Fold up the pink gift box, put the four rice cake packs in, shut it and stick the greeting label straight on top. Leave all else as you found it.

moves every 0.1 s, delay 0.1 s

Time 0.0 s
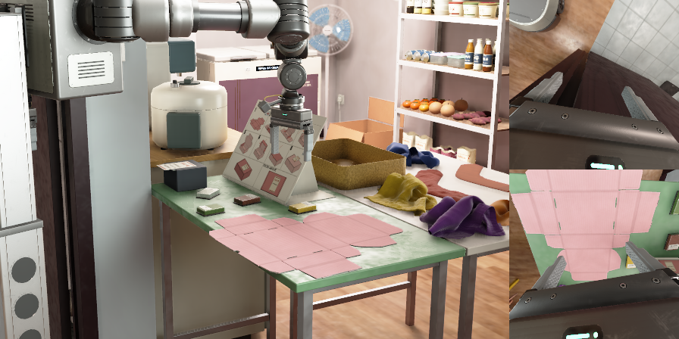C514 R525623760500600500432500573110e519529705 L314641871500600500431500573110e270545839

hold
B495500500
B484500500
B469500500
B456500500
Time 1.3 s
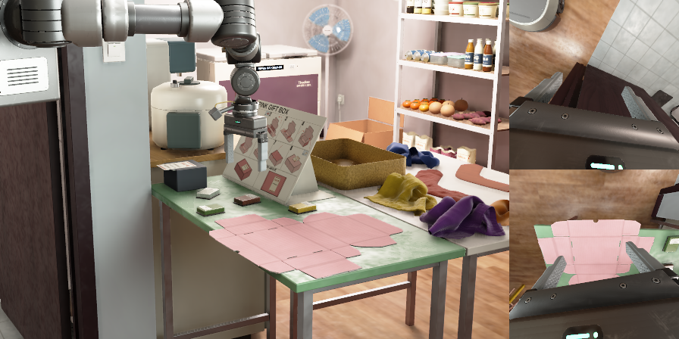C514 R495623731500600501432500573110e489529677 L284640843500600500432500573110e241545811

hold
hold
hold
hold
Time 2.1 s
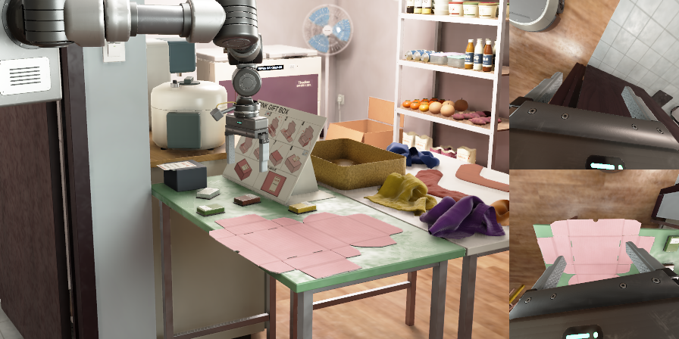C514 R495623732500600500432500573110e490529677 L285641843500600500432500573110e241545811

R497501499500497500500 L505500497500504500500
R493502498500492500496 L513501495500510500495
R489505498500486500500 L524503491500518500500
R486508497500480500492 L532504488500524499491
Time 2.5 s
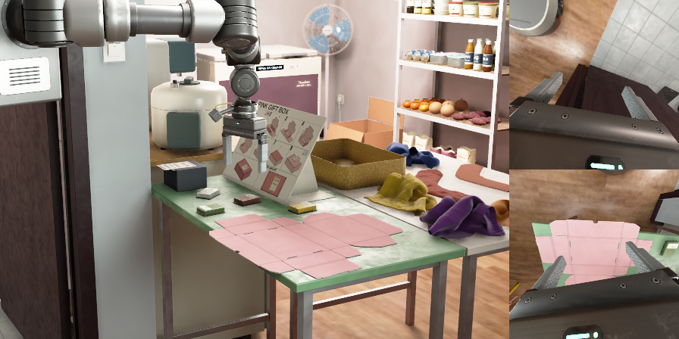C514 R493624732500600500427500568109e490529677 L289641842500600500439500579105e243544813

R481510496501474501500 L540506484499531499500
R476511495501469501495 L547507481499536499494e524539507
R472513494501463500500 L553507479500540499500e532534513
R468516494501458500494 L556507476500544499495e539527517
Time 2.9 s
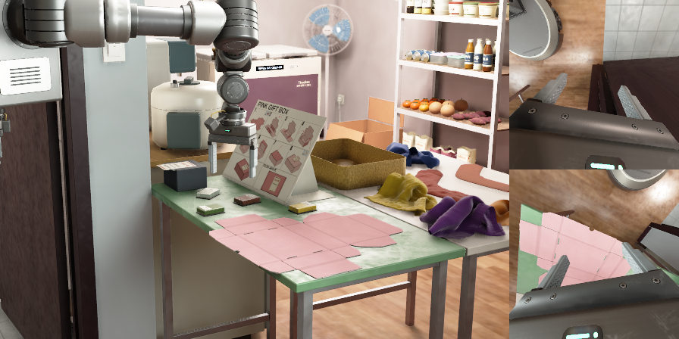C514 R485628730499600501406499534097e490530676 L306644835501600499482501598095e250554816

R465518493501454501500 L557507473500546499500e543523518
R464518493501452501494 L556507471500546498495e546519518
R461519493501449500500e497506511 L551508469500545498500e546513518
R460519493502447500494e495507514 L544507469500542499495e545507517
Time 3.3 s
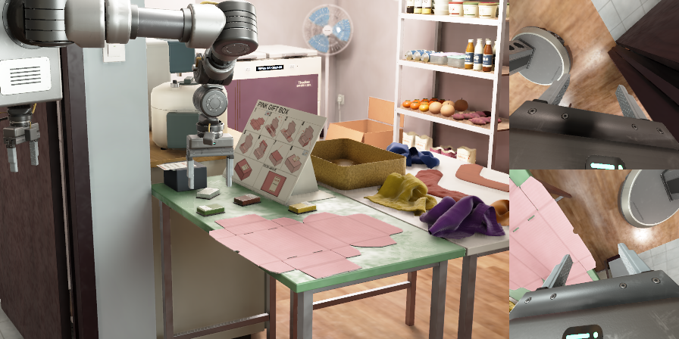C514 R470636727498600502406499467085e489533677 L330647823502600498547501588085e268565824

R459519492502446500500e495509515 L539507467500540499500e545504515
R459519492502446500494e493512516 L537508463500540498495e547502514
R460519492502447499500e492514518 L538508458500543498500e553501512
R462519492502448499495e492521513 L539508454500545498494e562500510
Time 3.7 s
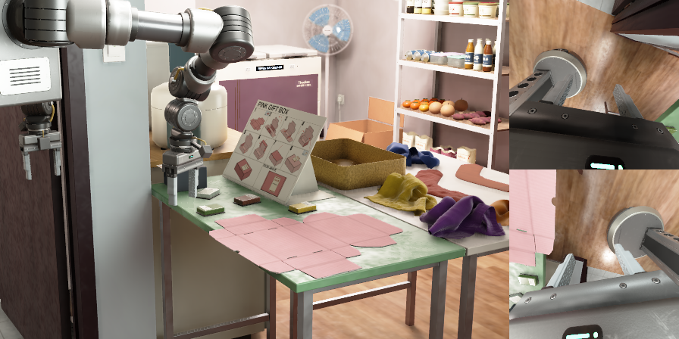C514 R453644724497600503456501410073e487536684 L346650809503600498589499546075e287567830

R464518493502452500500e492524511 L539508451501546498500e569498506
R465517493502454500496 L539508450501546498496e575497501
R468515494503458499500 L537507452501544498500e573499494
R471514495502462499497e491522508 L534508455501541498496e568500488
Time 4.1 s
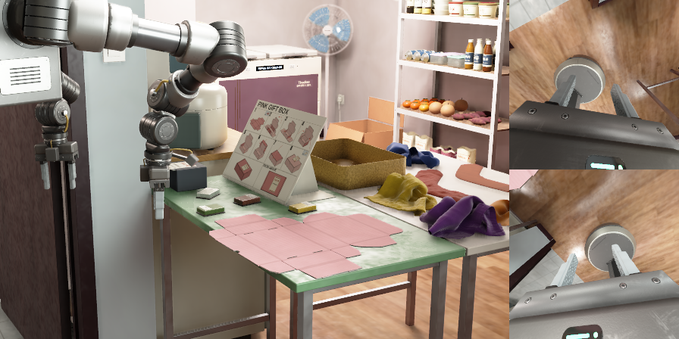C514 R438651721496600504524504403064e483545690 L363654789504600497598496481065e316567833

R475511496502468499500e492523504 L530507460500537498500e558503483
R480509496501473500500 L526505465500532499500e546505482
R486507497501481500500 L519504474500523499500
R490504498501488500500 L512503483500515499500
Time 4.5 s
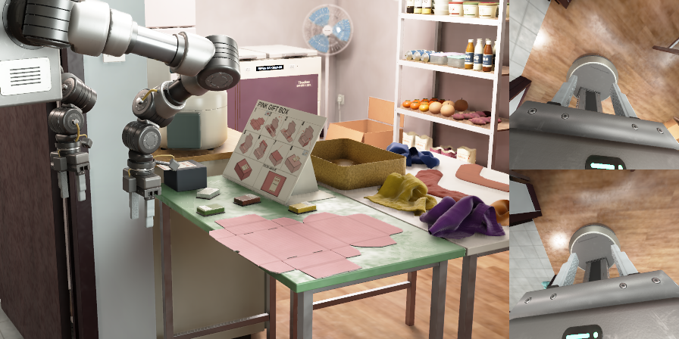C514 R428656720495600504563506423061e479553694 L375656773504600496576494436061e341568827

R495502499500494500500 L506502492500508499500
L502500497
R500500500
hold
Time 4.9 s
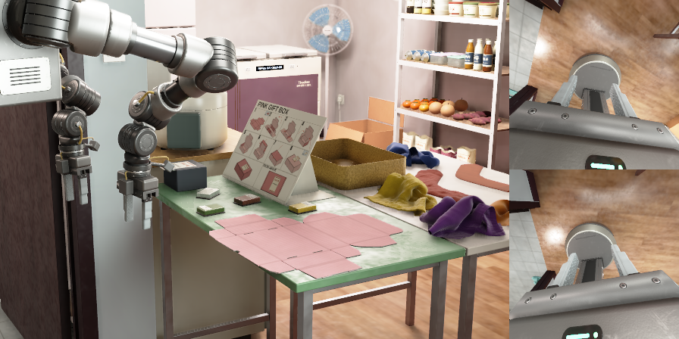C514 R427657719495600504569506428061e478554695 L378657770504600495569494428061e346569823

hold
B500500499
B502500493
B504500483
B506500472
L502500499 B508500463
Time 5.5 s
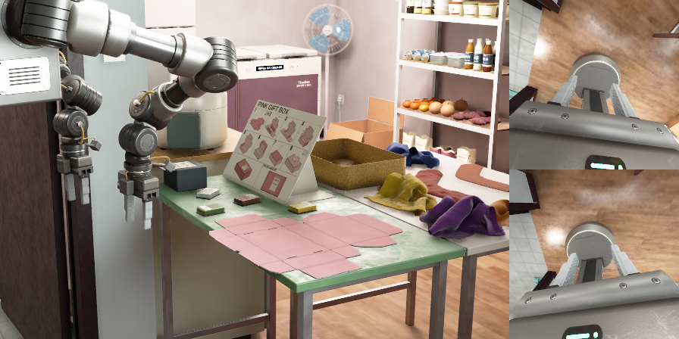C514 R427657718496600504568506427061e479554692 L380657770505600495568493427061e349569824

B511500454
B513499446
R500500499 L501500500 B514499439
B516499433
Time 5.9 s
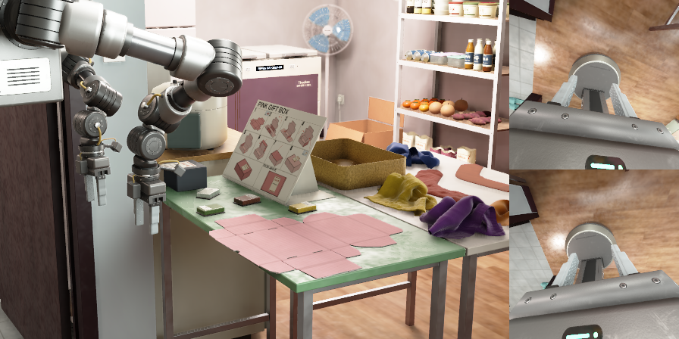C514 R434657709496600505557506418061e481554677 L394657766504600495557493418061e371569824

B517499428
R501500499 B517499425
B518499422
B519498419
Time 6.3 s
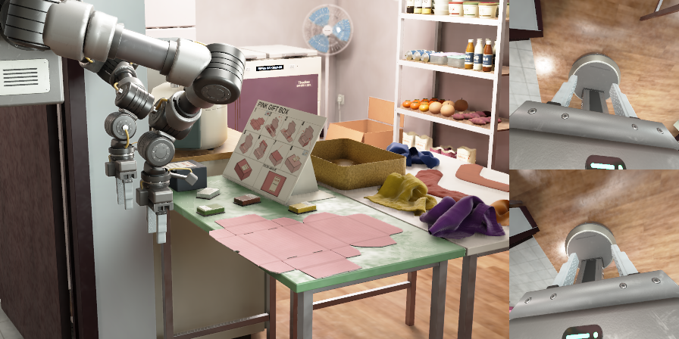C514 R442657692497600506539506408061e481554651 L415657757502600494539493408061e405569819

B519498418
B518499423
B518499424
B518499426
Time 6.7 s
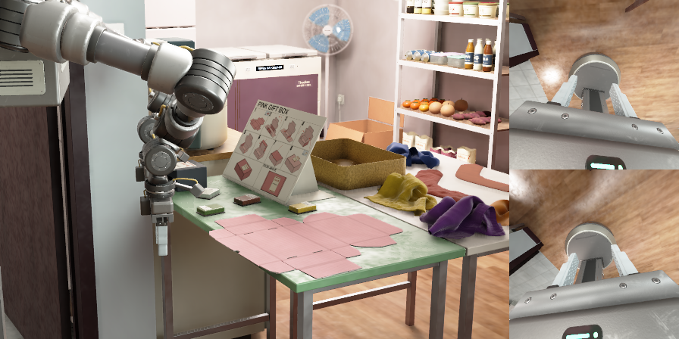C514 R447657673498600506515506401061e475554623 L437657742501600494515494401061e441569804

B516499432
B514499439
R499500500500500499500 B513499445
B511499452
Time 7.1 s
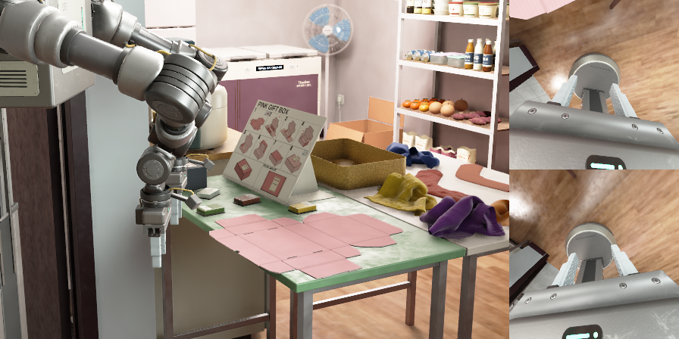C514 R447657653500600506492506401061e462554597 L453657723499600494492494401061e474569781

B509499461
R500500501 B507499472
B505500481
B502500491
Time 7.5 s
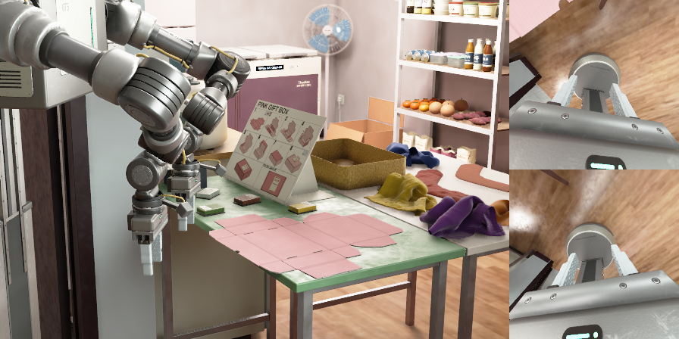C514 R445657644501600506482507402061e455554588 L459657713499600494482494402061e484569770

R500499501 L499500502 B506500497
R500499501 B519500500
B535500501
B546500501
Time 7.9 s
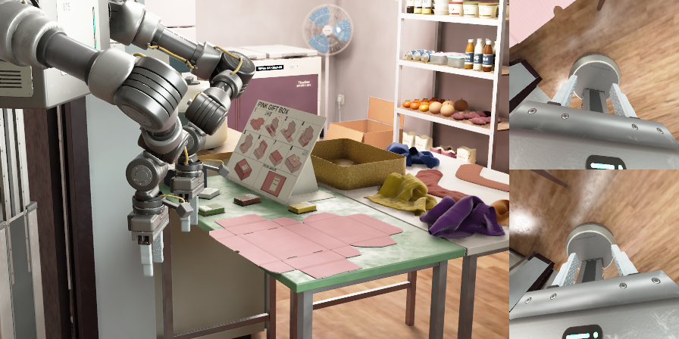C514 R449656643502600506480506402061e462554586 L462656712500600493480493402061e492569768

B549500501
B544500501
B531500501
B514500501
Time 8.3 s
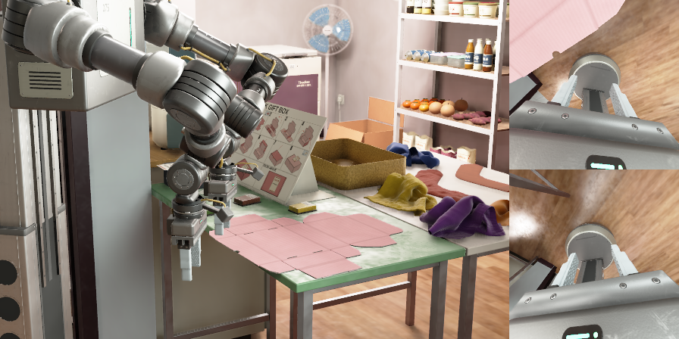C514 R471657638501600506481506402061e480554582 L485658707498600494481494402061e510569764

B504500506
B504500515
B508500528
B512500540
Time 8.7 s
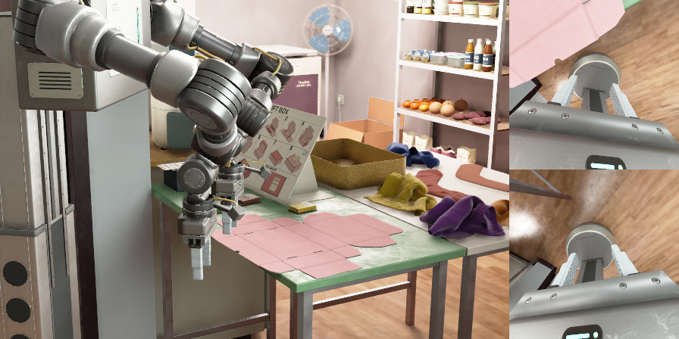C514 R472656640502600506483506402061e484554584 L484657709499600494483494402061e510569766

R507503501 B515501551
L503501501 B518501561
L498499502 B519501567
R497498501500499500500 B520501572
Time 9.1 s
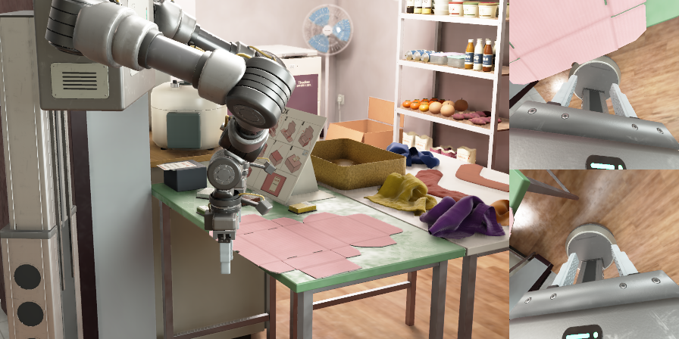C514 R487657651500600507497507400061e505554597 L489657720499600494497494400061e504569781

B522502577
R501500500 B523502579
L502501501 B523502577
B522501573
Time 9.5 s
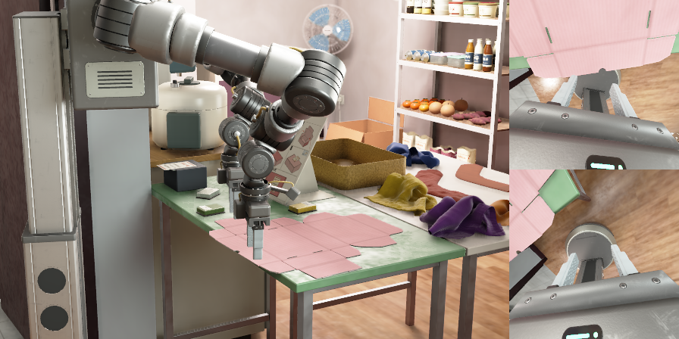C514 R502657671499600507521507402061e533554623 L488657739501600494520494402061e490569802

B520501568
B518501563
B516501554
B513501543
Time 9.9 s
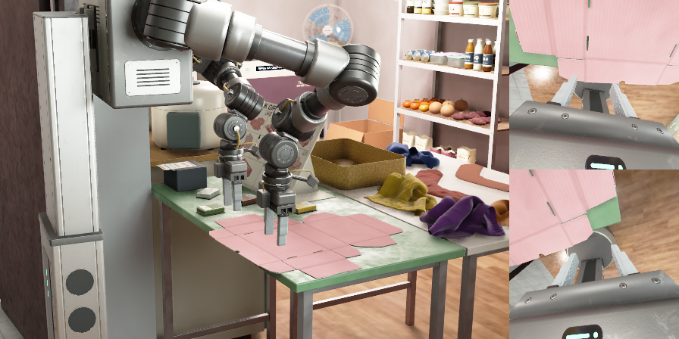C514 R513657693497600506541507409061e553554651 L485657757503600494540493408061e474569818

L501500499 B509500531
B506500521
hold
R499500498500501500500 L500499498
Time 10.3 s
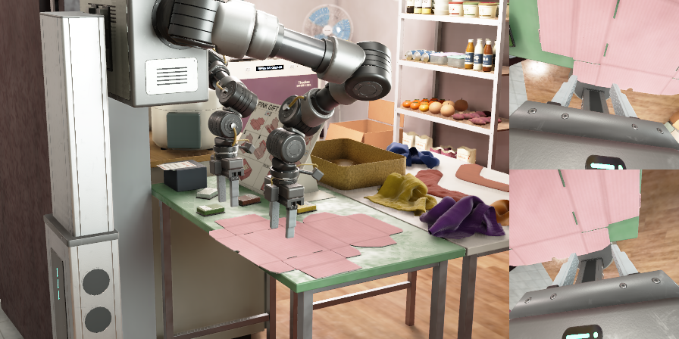C514 R517657704497600505550506414061e560554668 L482657765503600494549493413061e464569825

R500500498
hold
L500500501
hold
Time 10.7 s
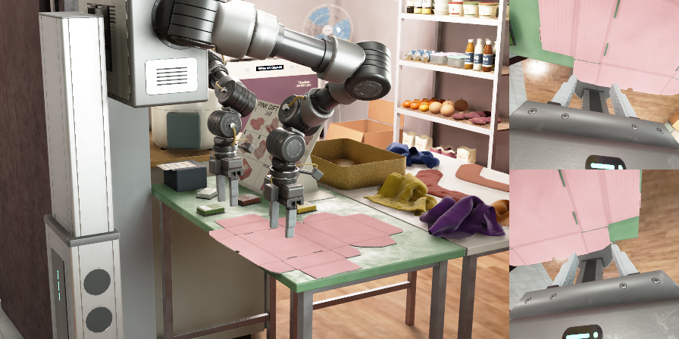C514 R516657704497600505549506413061e560554667 L482657765503600494549494413061e464569825

hold
hold
hold
R503510497 L497510505
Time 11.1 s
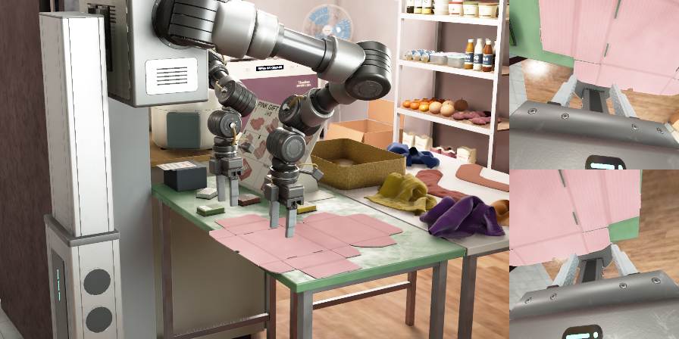C514 R517657704497600505549506413061e560554667 L482657765503600494549493413061e465569825

R506520495500499500500 L494520510500499500500
R508525493500498500500e496520483 L492525513
R507522494e495522480 L494522512500499499500
R504514495 L496514507
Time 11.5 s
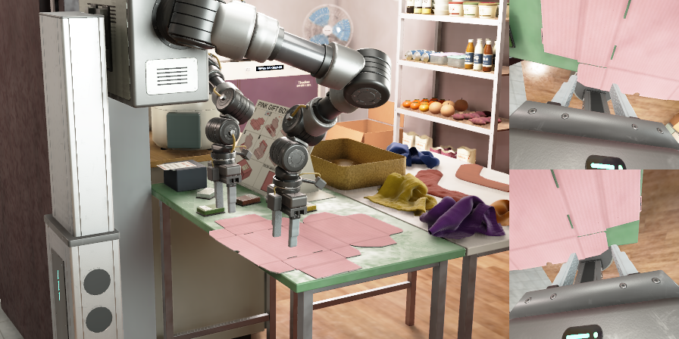C514 R519663702496600505550506414061e559559663 L480664768503600494550494414061e459572827

L498505502500499500500
hold
hold
hold
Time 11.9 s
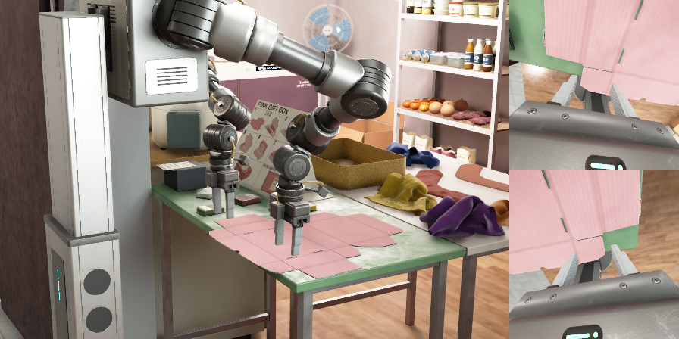C514 R520667701496600505551506414061e559563660 L479667770503600494551494414061e456574828

hold
hold
L500499499
hold
hold
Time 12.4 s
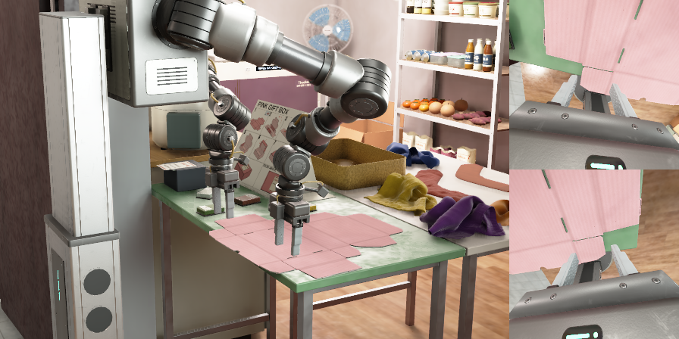C514 R520667701496600505551506414061e559563660 L479667770503600494551493414061e456574827

hold
R500506501 L500506499
R499513501 L501513499
R499521501 L501520499
R500525501 L501524500
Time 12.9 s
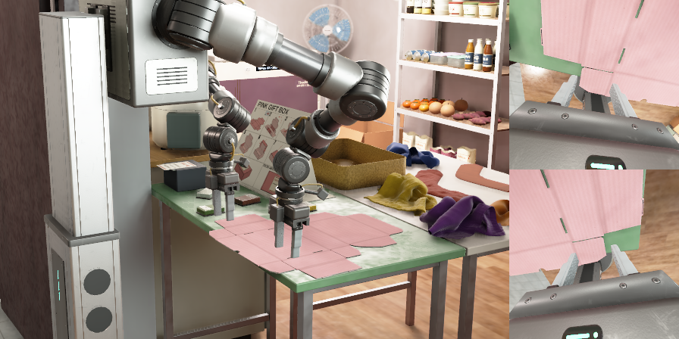C514 R520670701496600505551506414061e558565660 L479670769503600494551493414061e456576827

R499522501 L500523500
R499516501 L501517500
R500509500 L500509499
hold
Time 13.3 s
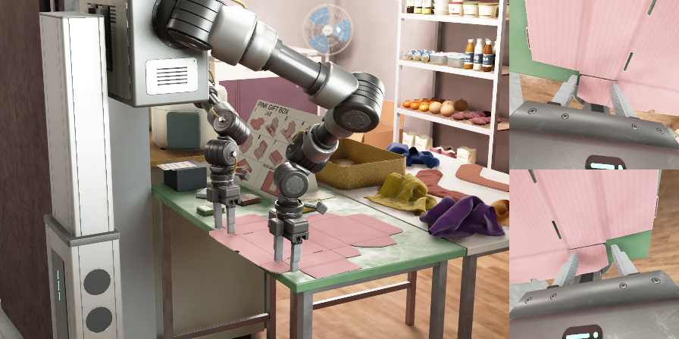C514 R519678702496600505551506414061e555570660 L480678769503600494551494414061e454580824

hold
R499501502 L501501498
R498501503 L502501496
R497500505 L503501494
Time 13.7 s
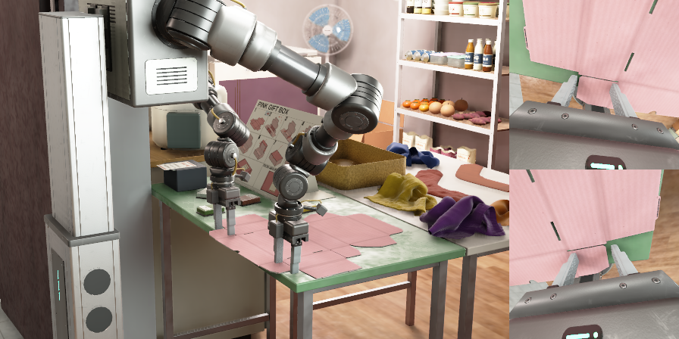C514 R519679702497600505551506414061e554571661 L480679769503600495551494414061e454581824

R496500506 L504500493499500499497
hold
R499499501 L502499497
R499498501 L502498497
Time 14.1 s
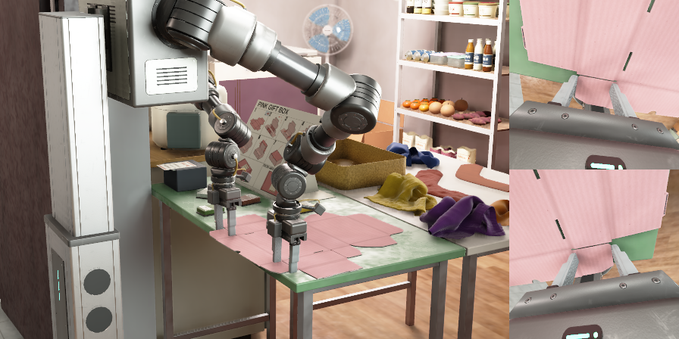C514 R519679703497600505551506414062e554571662 L480679768503600496551495414060e456581822

R499497501501500500497 L502497497499500500500
R499495502499500499497 L501495498501500501500
R498493503497500498500 L501493497503500501500
R498489505496500497500 L502489496504500502500
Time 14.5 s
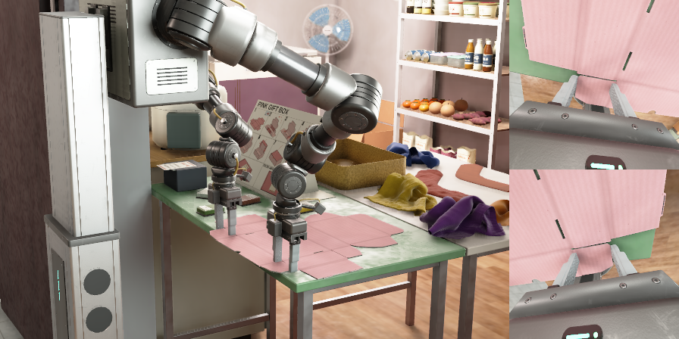C514 R519678703498600503551503414060e554571664 L480678768502600497551497414060e458581821

R497486506495500497500 L503486495505500503500
R497485507495500497500 L505485493505500503500
R496486508496500497500 L505486492505500503500e527489484
R496490507497500499500 L504490494e520489489
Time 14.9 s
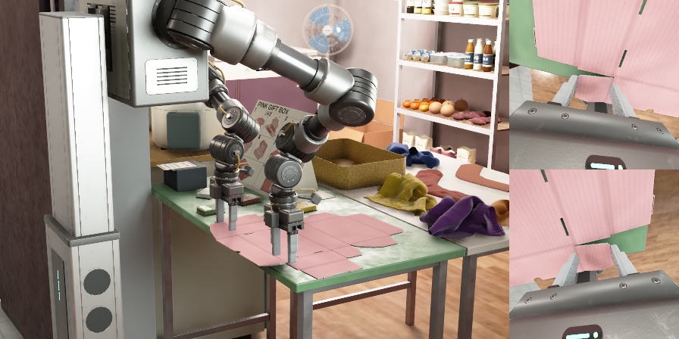C514 R518673704503600495551494414060e553568673 L481672767497600505551506414060e467578815

R498494504500500500500 L502494497
R502500497505500503500 L498500504495500497500
R506503490508500505500 L494503511492500495500
R508504486509500505500 L492504514491500495500
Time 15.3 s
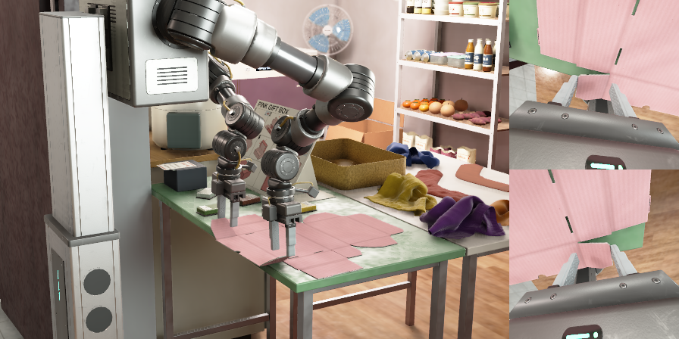C514 R518671704502600497551496414059e555567668 L481671767498600503551504414059e464576820

R507503487508500505500 L492504512492500495500
R504502492505500503500 L495502507495500497500
hold
hold
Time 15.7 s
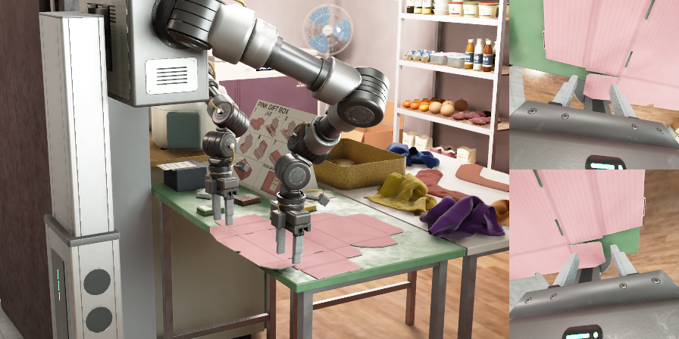C514 R521672700497600505551506414059e557567657 L478672771504600495551494414059e455576827

hold
R500500500
R500501500 L500501500
R500506500501500500500 L500506498
